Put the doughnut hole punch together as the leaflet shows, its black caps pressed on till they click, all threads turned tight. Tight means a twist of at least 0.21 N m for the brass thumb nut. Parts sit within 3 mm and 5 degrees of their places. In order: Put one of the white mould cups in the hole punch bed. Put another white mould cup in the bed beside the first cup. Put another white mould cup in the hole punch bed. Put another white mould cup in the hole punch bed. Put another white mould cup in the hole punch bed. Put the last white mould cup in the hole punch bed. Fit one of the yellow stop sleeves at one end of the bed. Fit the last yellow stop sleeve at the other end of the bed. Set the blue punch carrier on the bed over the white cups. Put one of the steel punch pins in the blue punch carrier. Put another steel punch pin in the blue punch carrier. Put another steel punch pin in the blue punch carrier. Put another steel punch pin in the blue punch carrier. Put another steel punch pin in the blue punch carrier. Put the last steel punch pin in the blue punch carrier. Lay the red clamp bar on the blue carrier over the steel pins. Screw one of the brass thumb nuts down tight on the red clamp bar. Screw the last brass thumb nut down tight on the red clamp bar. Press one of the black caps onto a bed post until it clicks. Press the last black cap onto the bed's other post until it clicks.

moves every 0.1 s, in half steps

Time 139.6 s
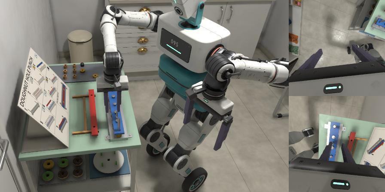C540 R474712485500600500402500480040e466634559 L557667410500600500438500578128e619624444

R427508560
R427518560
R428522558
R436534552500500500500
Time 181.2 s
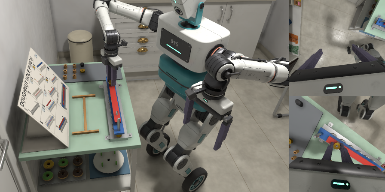C540 R468719543499600500560501420029e449640615 L557667410500600500438500578128e619624444

hold
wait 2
R502500499499544498500
R502502499499586498500
R502502499498600501500e503492501
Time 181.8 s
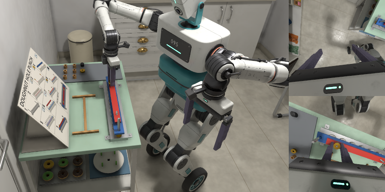C540 R468719543500600501532501405029e449640615 L557667410500600500438500578128e619624444

R502502499498602501500
R501502497499602498500
R499502498499600498500e502490499
R502502499498600501500
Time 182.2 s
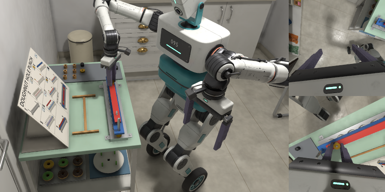C540 R468719543500600501456501410029e450638614 L556667410500600500438500578128e619624444

R500502500498600501500
R499502498499602498500e503490501
R499502498499602498500
R502502499498600501500
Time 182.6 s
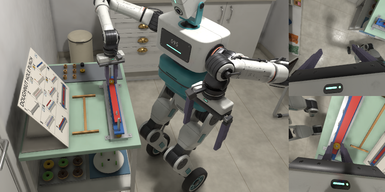C540 R468719543500600500405500467029e450636614 L557667410500600500438500578128e619624444

R500502500500600500500
R500502500500602500500e505488496
R500502500500602500500
R502502499500600500500
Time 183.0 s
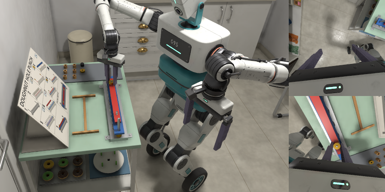C540 R468719543500600500410500543029e451634614 L557667410500600500438500578128e619624444

R500502500500594500500e504486494
R502502499500560500500 L500500500
hold
hold
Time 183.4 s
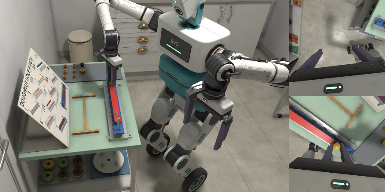C540 R468720543500600500438500579028e452632614 L557667410500600500438500578128e619624444

hold
R500500500500532500500
R500500500500560500500
R500500500500544500500
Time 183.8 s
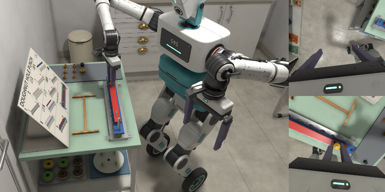C540 R468720543500600500457500590027e452632614 L557667410500600500438500578128e619624444

hold
hold
hold
R500500500500536500500
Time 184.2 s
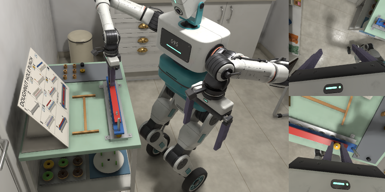C540 R468720543500600500463500593027e452632614 L557667410500600500438500578128e619624444

R500500500500564500500
R500500500500546500500
hold
hold
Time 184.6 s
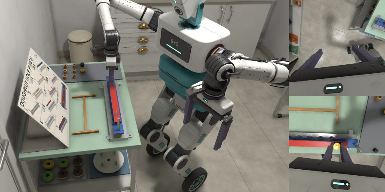C540 R468720543500600500491500600028e452631613 L557667410500600500438500578128e619624444

R499500498500504500514
hold
hold
hold
hold
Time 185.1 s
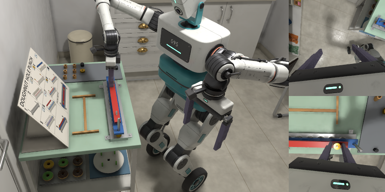C540 R468720543500600500493500600042e452631613 L557667410500600500438500578128e619624444

hold
hold
R501490502
R497476503500498500500e508486507
R478468515500490500500
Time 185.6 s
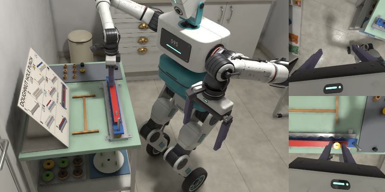C540 R468717543500600500492500600042e453630614 L557667410500600500438500578128e619624444

R454468530500478500500
R434488544500470500500
R421510552500466500500
R419522559502462499500
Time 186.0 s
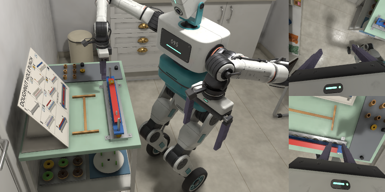C540 R454714552500600499472501596042e454634627 L557667410500600500438500578128e619624444

R424526564500462500500e510534555
R428528568501462502500e514530555
R432526571501462502500
R435524574501462502500e517542552
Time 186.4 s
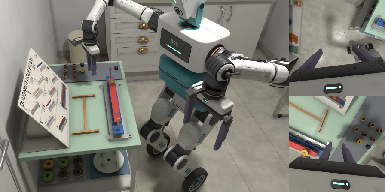C540 R438720567500600500445501584042e457642639 L557667410500600500438500578128e619624444

R439526577501462502500e519544551
R444524574501462502500e520534544
R450522569500464500500e520520533
R461524553500464500500
